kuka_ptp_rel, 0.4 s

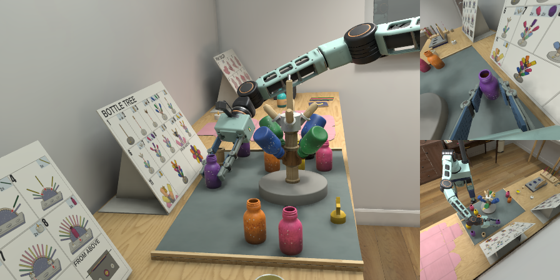R joints 14 95 63 47 -12 52 -93, 678 317 52, 0 82 -57, 100 0 0, 43. Torso joints 414. Base. Camera 58 1218 458, 55 -79 -28, -83 -55 -8

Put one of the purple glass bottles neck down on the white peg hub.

PTP_REL {A1 0.46, A2 -11.92, A3 -6.91, A4 9.41, A5 -4.06, A6 -3.04, A7 8.73}
GRIP(32.8)
